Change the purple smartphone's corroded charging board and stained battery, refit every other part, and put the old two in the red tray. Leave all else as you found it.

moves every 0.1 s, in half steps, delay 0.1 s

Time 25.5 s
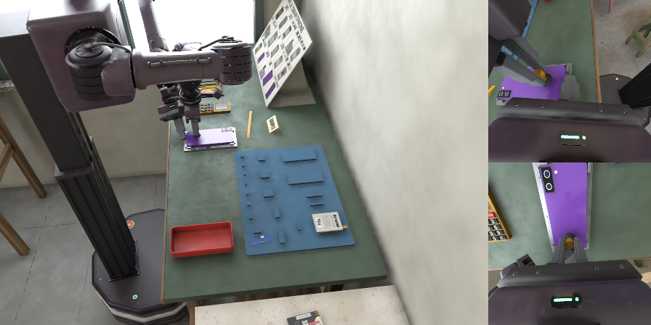C547 R450728499500600498510498401016e485627445 L438735497526560424405530491000e401645605

R501506497498500501500
R501508497 L504502500500498500500
R501510497
R499508498
hold
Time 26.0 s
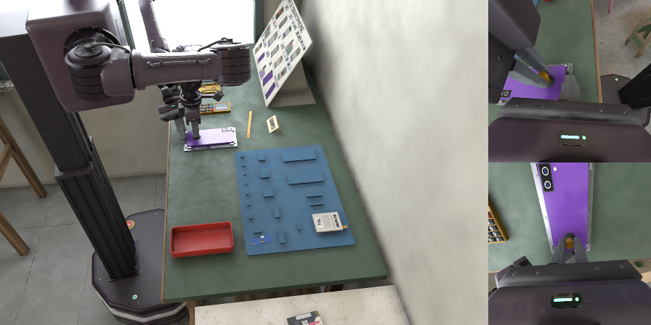C547 R449731500500600497511497401016e485628446 L439735497526560424405529490000e402645605

hold
R499500498
R499496498
hold
R499494498
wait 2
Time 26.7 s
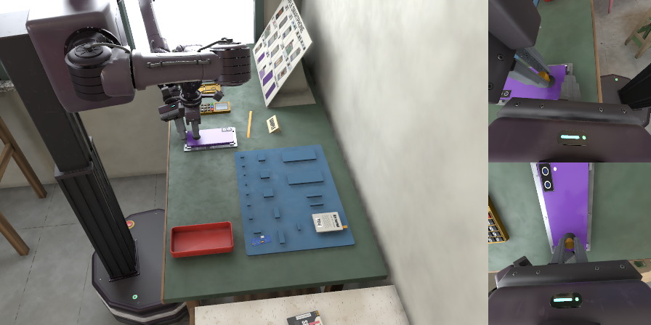C547 R449730500500600497510498401016e485628446 L439735497526560424405529490000e402645605

R501496497
hold
hold
R498496497
R498490497
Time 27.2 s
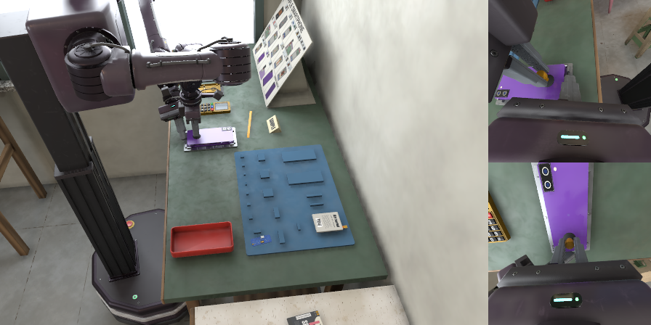C547 R450730500500600497511498401016e485628445 L439735497526560424405529490000e402645605

R499486498
R499490498
hold
hold
hold
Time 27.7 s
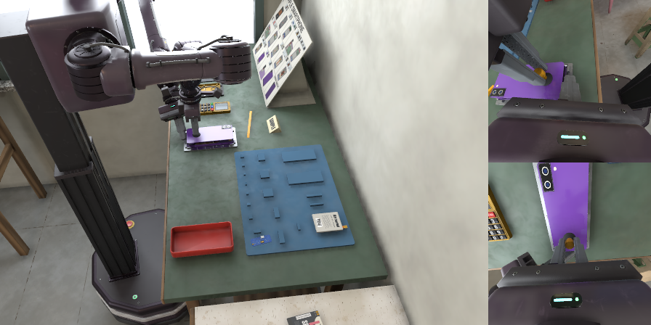C547 R450727500500600497510498401016e485627445 L439735497526560424405529490000e402645605

hold
hold
R497498499
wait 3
R524488481 L488494503
R551478465 L474486511
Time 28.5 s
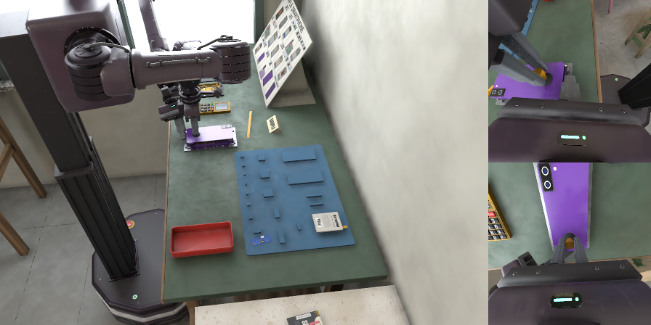C547 R449727500500600497510497401016e485627445 L439735497526560424405529490000e402645605

R568484455 L473472533
R574494449 L488462549500500500520
R576498448499502498500 L518476543499500510500
R579498448e500478437 L550496529499500522540
R580500447e498478438 L568504520498502527500
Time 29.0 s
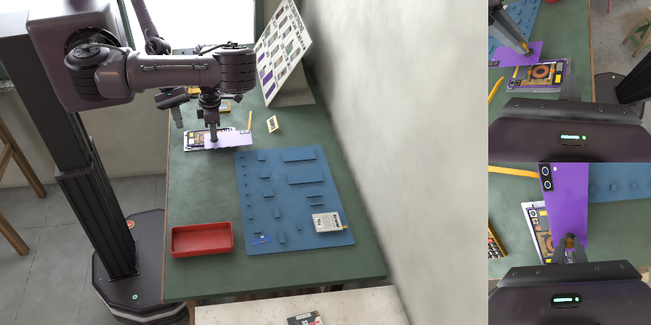C547 R468724488500600497510497401016e487621427 L436729507525561424404527490000e391636609

R580500447e496484442 L570504516496502525540
R576502448e494490455 L567504518498500524538
R568508455 L559502516498500524500
R545526466 L534500510499500514500
R525538480
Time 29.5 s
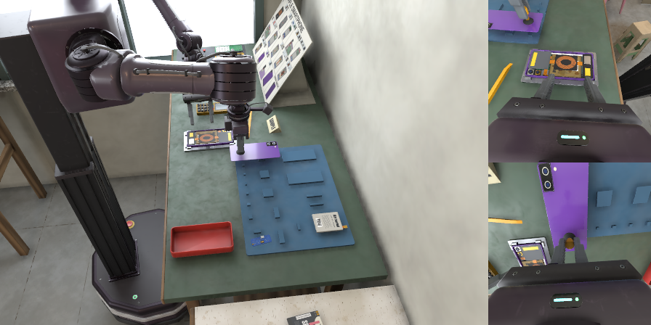C547 R489726474500600497510497401016e486617413 L455730513509563423401502490060e406636606

R508536490
R500524500499500498500
R498512501489500497500
R497510502479500496500
R498510504473500498500
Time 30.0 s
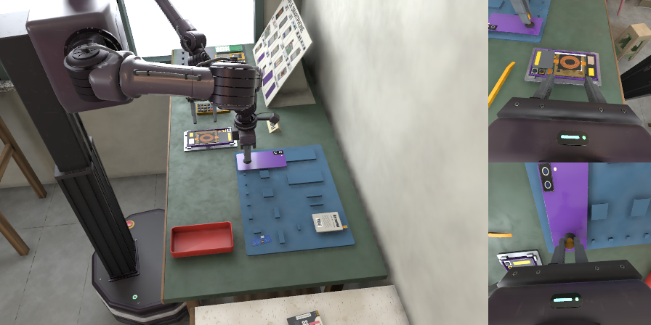C547 R493732472501600494510493401016e486621416 L456730513508563423401501490060e407636606

R498510504471500499500
R497510502473500498500
R497508502476500495500
R497510499486500497500
R497506499e497500518
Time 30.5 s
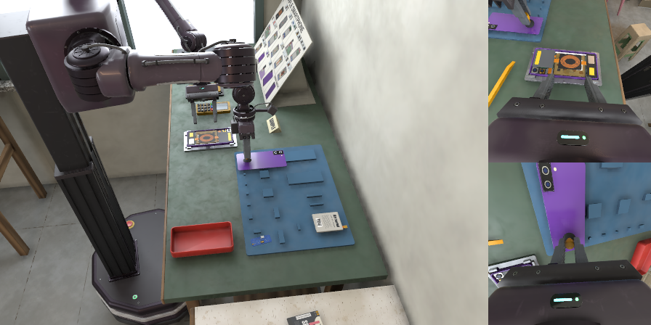C547 R493732473504595468509468406017e487623436 L456730513508563423401500490060e407636606

R498488497e500480504
R498470497e499462503
R496472498e499470503
Re499490505
hold
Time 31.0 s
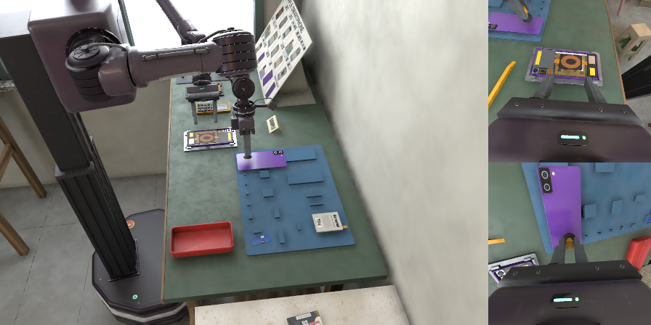C547 R493728473504594467509466406017e487617438 L457730513508563423401500490060e407636606

hold
R490492511514500503500 L501512490
R475486529528500504500 L503524482
R458488551527500502500 L502524480
R443494572523500503500 L499520487
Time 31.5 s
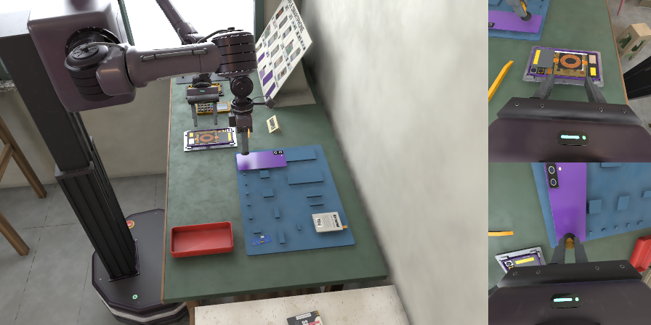C547 R490726476502597476510476403017e487615433 L457733512508563423400500490060e409638604

R435498583520500502500 L497512495
R439502581517500501500
R452518564515500502500
R468530540510500501500 L501500497500500500500
R482528517505500501500
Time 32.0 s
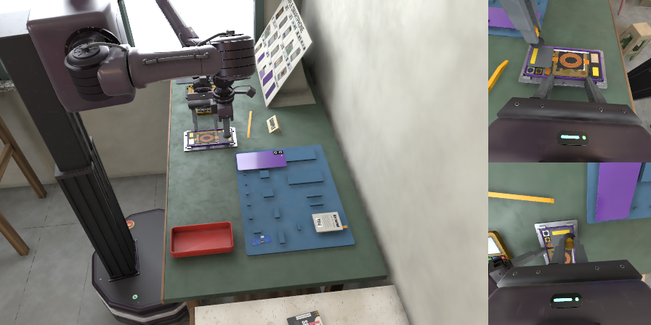C547 R475727497501600494510494401017e487620438 L457736510508563423401500490060e411640603

R495520503e498508508
R499510498
L498500497
hold
hold
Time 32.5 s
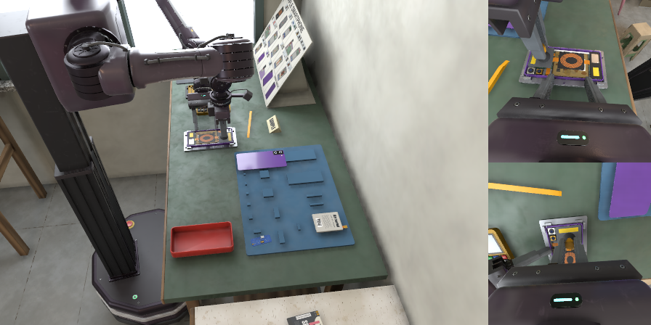C547 R473731500500600496510496401016e486623441 L457736510508563423401500490060e411640603

R501496497
R501488497
R501478497
R498472497
R498482497
R498494497
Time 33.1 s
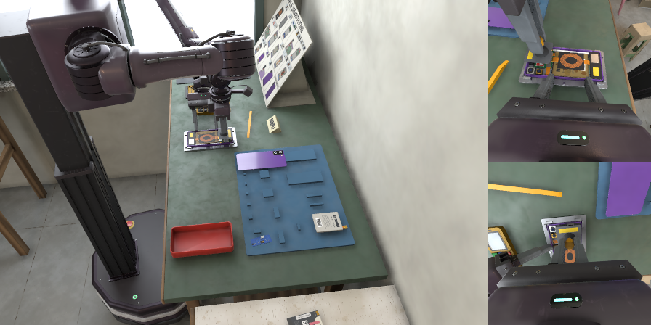C547 R473727500500600496510496401016e486621440 L457736510508563423401500490060e411640603

hold
hold
R496490470
R493484441
R490490425
R490500420
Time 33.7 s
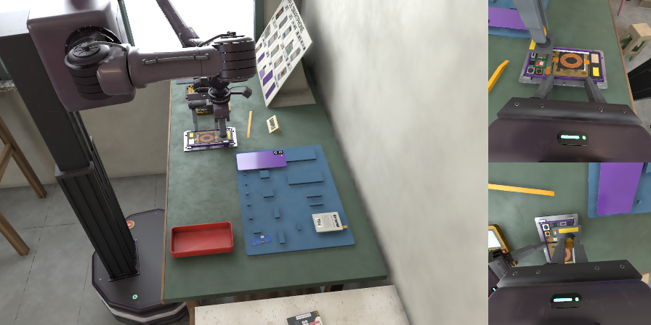C547 R473725494500600496510496401016e487619434 L457736510508563422401500490060e411640603

R492512428
R493524441500502500500e498502457
R494536462e499514479
R497540483
R497536495
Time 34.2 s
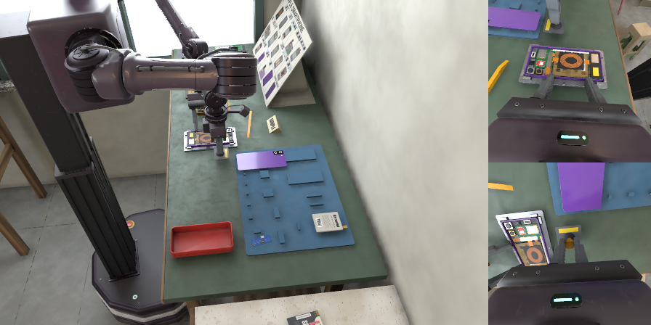C547 R471730477500600497509497400016e487620420 L457736510508563423400500490060e411640603

R497526499497500499500
R499512498489500497500
R498510501480500498500
R498510501473500498500
R498510501473500498500
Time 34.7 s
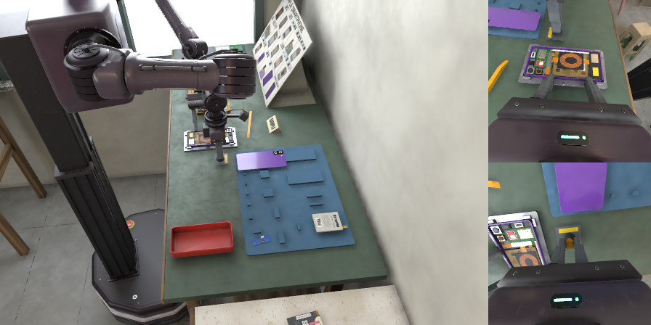C547 R471734476501599488509488401016e487623427 L457736510508563423400500490060e411640603

R498510501473500498500
R499508498476500498500
R499508498487500498500
R498506497496500498500
R500488496e498478513
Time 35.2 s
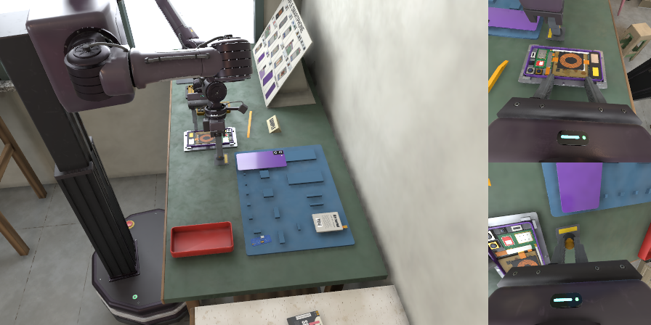C547 R470734477503594466509466406017e485625444 L457736510508563422401500490060e411640603

R500470496e500458507
R499472498e501468502
Re499488503
hold
hold
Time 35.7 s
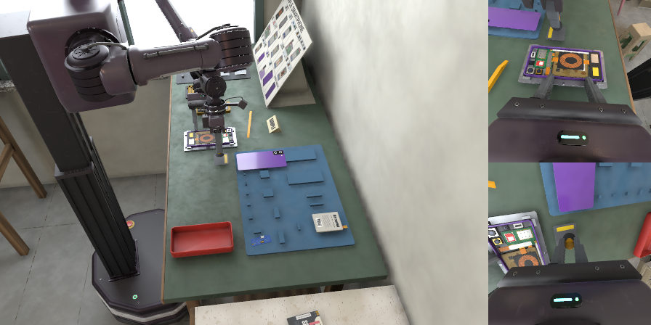C547 R471730477504594466509466406017e485619445 L457736510508563423400500490060e411640603

R484484507515500502500
R467472522528500504500
R446478542527500502500
R427490557522500501500
R419498567518500503500
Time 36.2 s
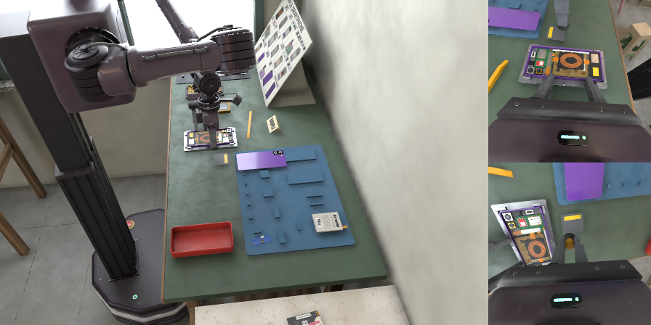C547 R464726483502598481509481402017e486617440 L457736510508563423401500490060e411640603

R422504565518500503500
R439518550514500501500
R458530532510500501500e489526532
R479528515
R492520502
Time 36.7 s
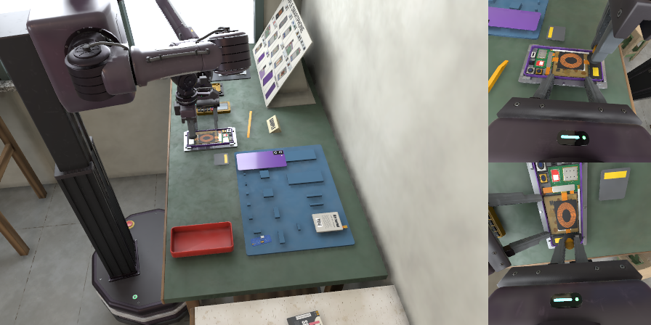C547 R446729498500600495509495401017e484624450 L457736510508563423401500490060e411640603

R498510497
R500504496
hold
hold
R500496496
R500488496
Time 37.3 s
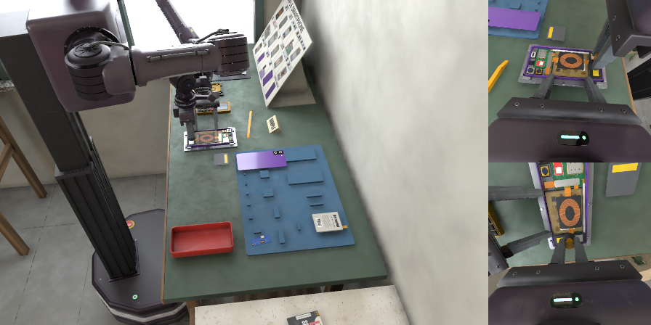C547 R445731499500600496509496401016e483625451 L457736510508563423400500490060e411640603

R501478497
R499474498
R499482498
hold
hold
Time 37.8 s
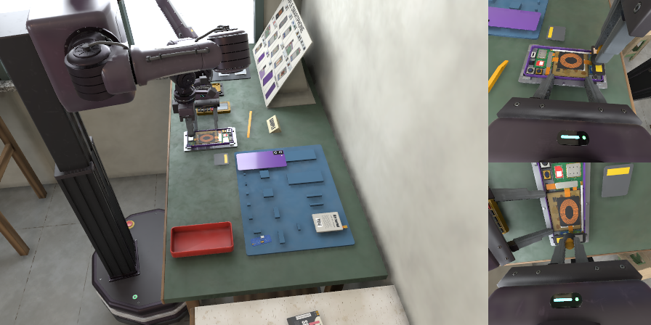C547 R445727499500600496509496401016e484623450 L457736510508563423400500490060e411640603

hold
R492490463
R488484428
R486490410
R485500404e513492436
R486510410e509496441
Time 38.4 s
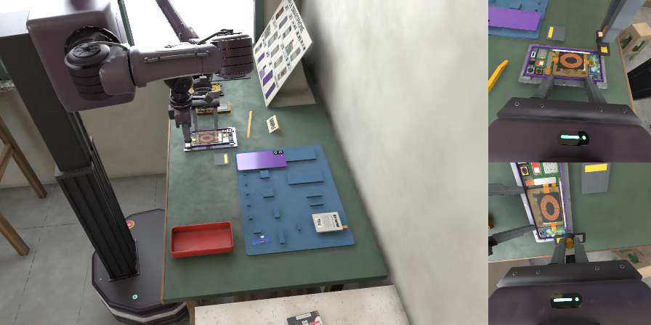C547 R443725486500600496509496401016e486621441 L457736510508563423400500490060e411640603

R487522424
R489538451
R494548478
R498542492
R499526498
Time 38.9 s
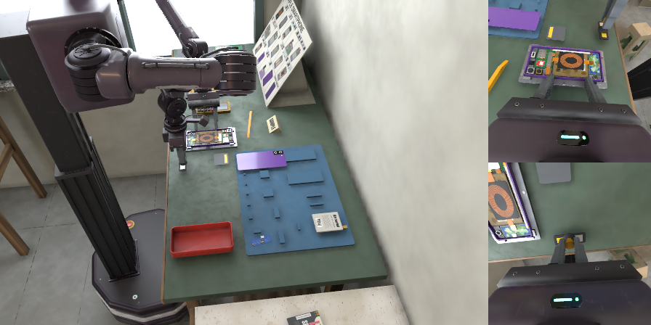C547 R441733470500600496509496401016e487626430 L457736510508563423400500490060e411640603

R499512498490500499500
R498510501478500499500
R498510501473500498500
R498510501475500496500
R498510501475500496500
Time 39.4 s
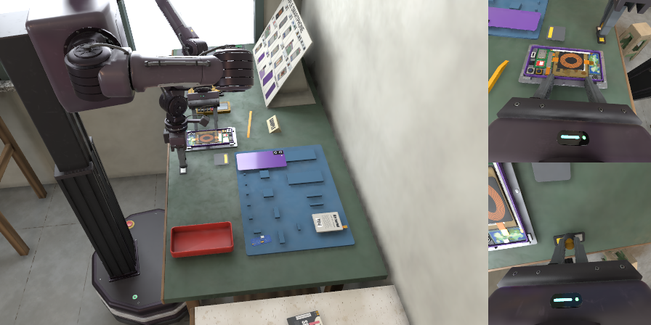C547 R441735470501598482510482402017e486628440 L457736510508563423400500490060e411640603

R498508501476500498500e480500568
R499508498487500498500
R499506498
R501488497e498480508
R500470496e499458510
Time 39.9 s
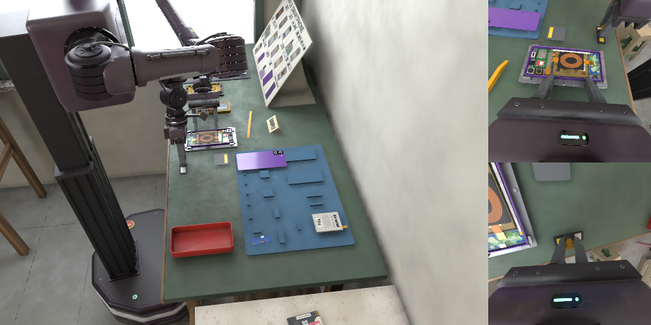C547 R440735471503594466509466406017e482628453 L457736510508563422401500490060e411640603

R498474497e500464504
R497488499
hold
hold
R510482513513500502500
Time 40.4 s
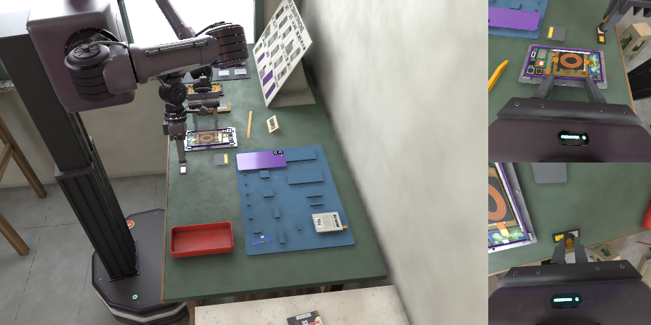C547 R440730471503594467509467406017e482622454 L457736510508563423401500490060e411640603

R521466532527500502500
R534474554527500502500
R545492576523500503500
R552500588520500502500
R551502586517500501500
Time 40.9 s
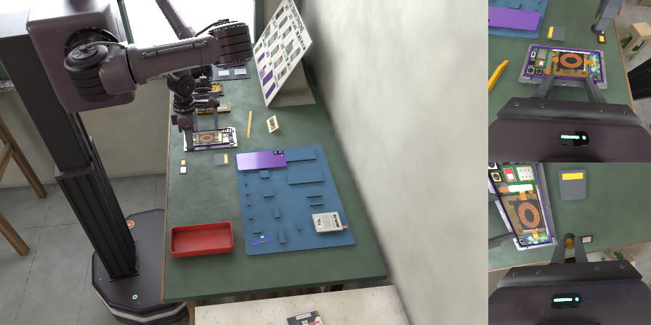C547 R448726483501599485510485402017e485616445 L457736510508563423401500490060e411640603

R539516565514500501500
R526532543510500501500
R512530521
R502520503502500499500e498510508
Re499498505
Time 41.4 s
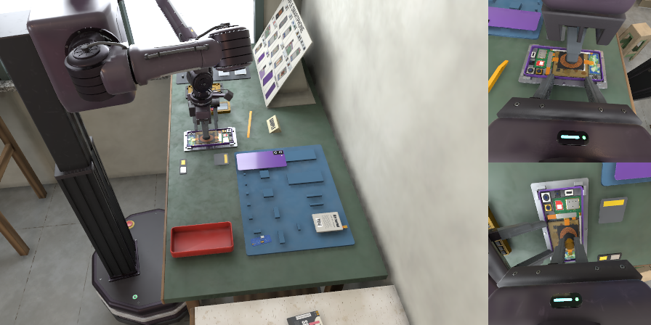C547 R458731499500600495510495401017e485620447 L457736510508563423400500490060e411640603

R498504497
hold
hold
R498496497
R498488497
R498478497
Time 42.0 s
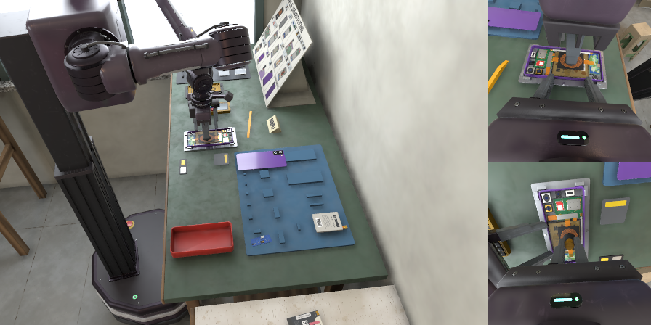C547 R458731499500600496510496401016e484619448 L457736510508563423400500490060e411640603

R498474497
R499482498
hold
hold
hold
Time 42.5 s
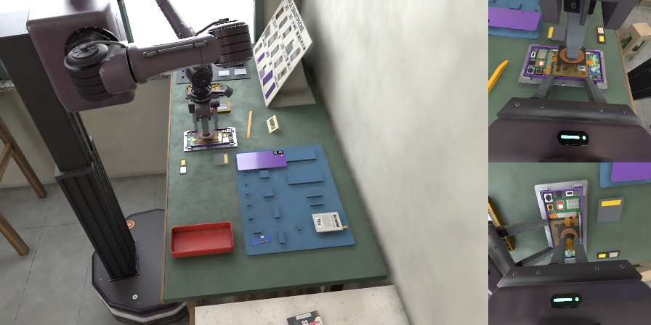C547 R458727499500600496510496401016e485617447 L457736510508563423400500490060e411640603

R492492467
R488484437
R487488419
R486500413
R487514424
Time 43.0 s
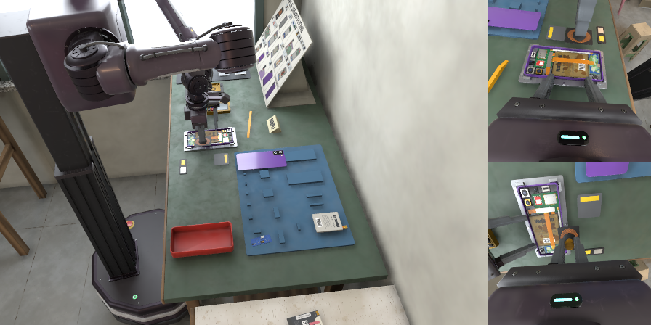C547 R456725485500600496510496401016e486615437 L457736510508563423400500490060e411640603

R487528440500500500500
R492540463e502522485
R495546484e503528501
R499538494e501528502
R499526498e500530496
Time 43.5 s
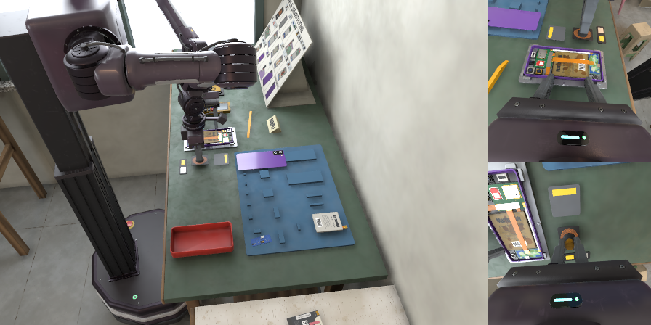C547 R454735474500600496510496401016e487619429 L457736510508563423400500490060e411639603

R499512498490500499500e499528514
R497510499480500498500e495526550
R497510499473500498500e491522571
R498510501473500498500e487518573
R497510499473500498500e483506577
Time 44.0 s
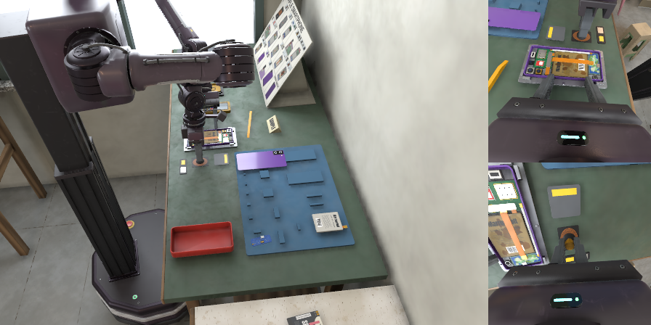C547 R454735475502598480510480403017e487624437 L457736510508563422400500490060e411640603

R497510499477500497500
R499510498487500498500
R498508497
R498490497500502500500
R500472496e501472502
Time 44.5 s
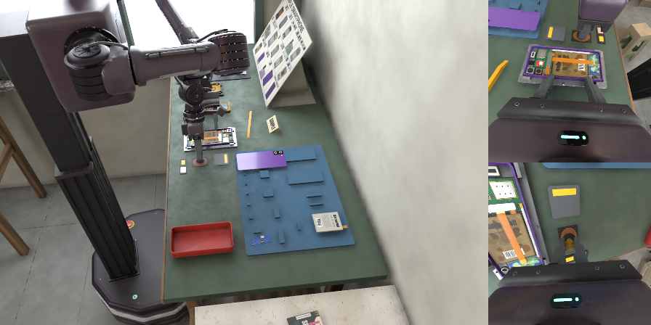C547 R454735475503594467510467406017e483625450 L457736510508563422400500490060e411640603

R498472497500500500500e500468504
hold
hold
hold
R509476495512500500500 L505468492
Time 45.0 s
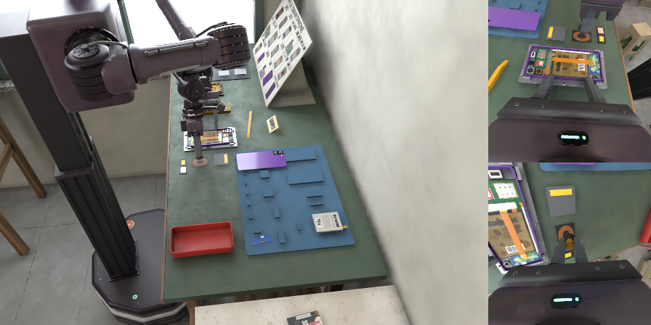C547 R454731475503594466509466406017e484621451 L457736510508563423400500490060e411640603

R522456489523500503500 L511440487501496502497
R543464479523500503500 L514452485509474511500
R563482472520500502500 L517480485518450522495
R574492472517500501500 L517492490522442524505
R579498472514500501500 L519496493522440524490
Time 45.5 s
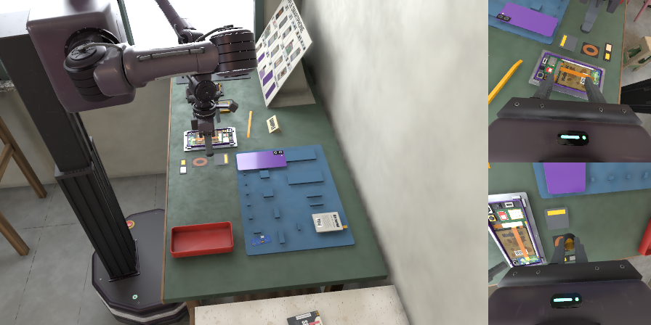C547 R465724471501599484510484402017e487612430 L461726507519571432407491465060e408637605

R580500473514500501500e492510405 L520500490520440525500e543504482
R579500472514500501500e487522403 L519500489521440527500
R578500467514500501500 L518502487523438526500
R571498471514500501500e482508439 L517502485523438526497
R544498483e489508462 L514502489521440527500
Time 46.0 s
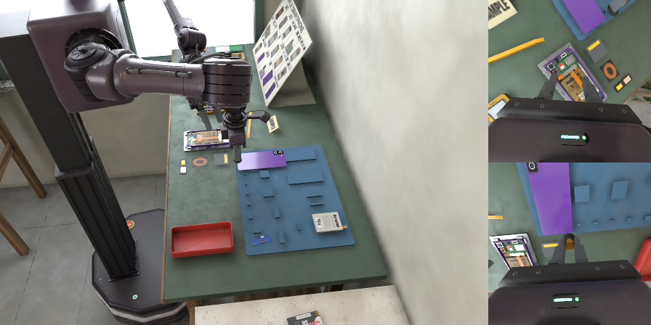C547 R488724463500600497510497401017e484613405 L466727505530588464446484417047e420639599

R513500495503500501500 L512504493523440526497
L509504495523438526500
L506506494521440527500e580500404
L506520490517454520500e564490415
L509530488513472513500e543490435
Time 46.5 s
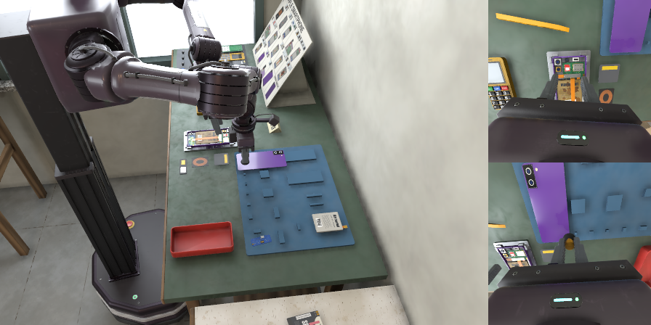C547 R491724462500600500510500401017e482614400 L470728502518598496502496400044e443641577

L503522493507486508500e522494463
hold
hold
L497498502
hold
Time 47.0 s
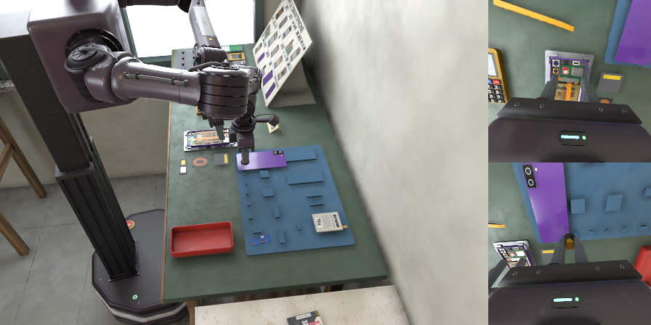C547 R491724462500600500510500401017e482614400 L471732501514599502511500401044e449640568

hold
R497498502 L498500501
L498500504
hold
hold
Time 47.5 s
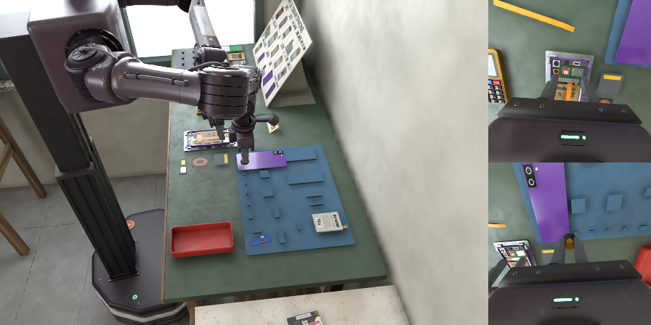C547 R491724462500600500510500401017e482614400 L471732501514599502511500401044e449640568

hold
R498500501
L497504499
L498514501
L497514499
L498506497
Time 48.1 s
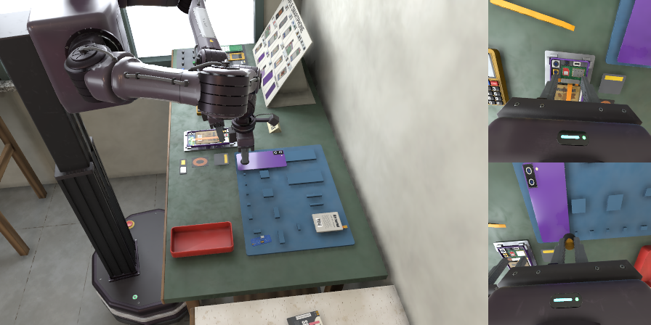C547 R491724462500600500510500401017e482614400 L471734501514599502511500401044e449640568

L499502498
L499504498
L499506498
L497510499
L499508498
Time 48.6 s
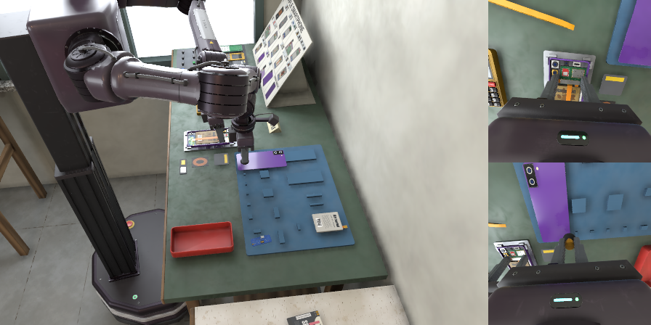C547 R491724462500600500510500401017e482614400 L471736501514599502511500401044e449641567

hold
L499506498499500498497
hold
L499506498498500501500
hold
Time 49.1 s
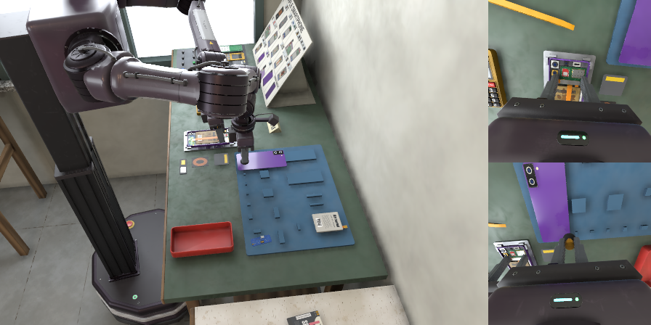C547 R491724462500600500510500401017e482614400 L471736501514599502511501401044e449641567

hold
L497506499499502498497
hold
L497506499498500501497
hold
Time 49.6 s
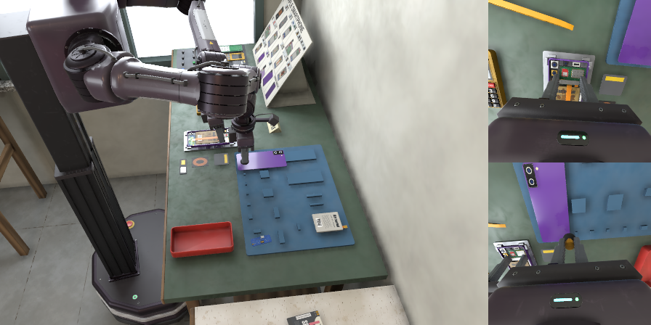C547 R491724462500600500510500401017e482614400 L471736500514599502511500401040e449641567

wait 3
L497504502
hold
L498502504
hold
L498500504
L497496502
L498484501
